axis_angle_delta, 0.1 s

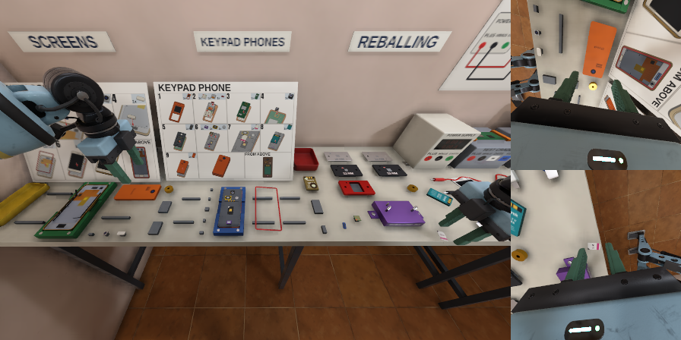R 401 -479 882, 0 0 -100, -100 1 0, 35. L 546 337 952, 1 -1 -100, 100 0 1, 61. Base. Head 0 44. Camera 210 0 1274, 72 0 -70, 0 -100 0

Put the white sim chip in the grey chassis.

right position: 0.3 0.1 0.0; rotation: 0.00 0.00 -1.00 11.8
base: 0.0 0.0 0.0
head: -0.1 0.0
